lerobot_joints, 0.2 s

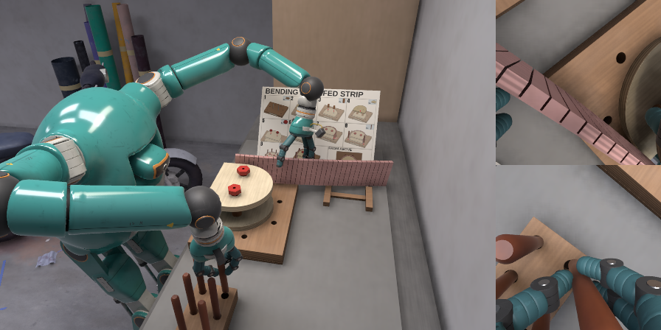R joints 127 88 -116 108 122 -64 -9, 449 -280 136, -4 27 -96, 76 63 15, 5, tips 0 -12 145, 12 7 146, -12 13 147. L joints 118 62 -107 77 135 -73 81, 542 187 136, -17 -31 -94, -57 -74 35, 110, tips 0 64 146, 12 -63 147, -12 -63 147. Torso joints 441. Base. Camera 675 -774 739, -24 81 -53, 97 25 -6
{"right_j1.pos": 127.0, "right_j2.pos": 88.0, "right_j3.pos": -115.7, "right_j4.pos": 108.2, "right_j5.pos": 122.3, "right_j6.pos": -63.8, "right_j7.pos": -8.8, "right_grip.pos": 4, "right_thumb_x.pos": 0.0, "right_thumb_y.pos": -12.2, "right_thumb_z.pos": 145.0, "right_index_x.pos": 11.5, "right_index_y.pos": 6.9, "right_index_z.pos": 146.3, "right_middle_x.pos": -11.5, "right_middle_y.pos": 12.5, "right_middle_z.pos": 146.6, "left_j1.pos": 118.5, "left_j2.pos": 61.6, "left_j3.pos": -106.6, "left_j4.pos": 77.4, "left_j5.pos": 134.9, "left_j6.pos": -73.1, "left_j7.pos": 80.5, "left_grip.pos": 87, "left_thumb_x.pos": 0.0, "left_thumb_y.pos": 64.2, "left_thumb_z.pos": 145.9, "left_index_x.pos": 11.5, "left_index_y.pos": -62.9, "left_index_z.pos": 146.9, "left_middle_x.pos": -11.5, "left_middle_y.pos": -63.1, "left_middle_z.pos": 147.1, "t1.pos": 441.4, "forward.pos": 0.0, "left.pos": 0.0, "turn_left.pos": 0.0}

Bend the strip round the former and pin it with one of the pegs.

{"right_j1.pos": 127.0, "right_j2.pos": 87.9, "right_j3.pos": -115.7, "right_j4.pos": 108.2, "right_j5.pos": 122.3, "right_j6.pos": -63.8, "right_j7.pos": -8.8, "right_grip.pos": 0, "right_thumb_x.pos": 0.0, "right_thumb_y.pos": -7.1, "right_thumb_z.pos": 143.0, "right_index_x.pos": 11.5, "right_index_y.pos": 7.2, "right_index_z.pos": 146.4, "right_middle_x.pos": -11.5, "right_middle_y.pos": 3.3, "right_middle_z.pos": 142.7, "left_j1.pos": 121.0, "left_j2.pos": 60.6, "left_j3.pos": -109.2, "left_j4.pos": 81.0, "left_j5.pos": 129.8, "left_j6.pos": -69.7, "left_j7.pos": 87.3, "left_grip.pos": 88, "left_thumb_x.pos": 0.0, "left_thumb_y.pos": 63.8, "left_thumb_z.pos": 145.0, "left_index_x.pos": 11.5, "left_index_y.pos": -62.5, "left_index_z.pos": 146.8, "left_middle_x.pos": -11.5, "left_middle_y.pos": -63.2, "left_middle_z.pos": 147.0, "t1.pos": 441.4, "forward.pos": 0.0, "left.pos": 0.0, "turn_left.pos": 0.0}
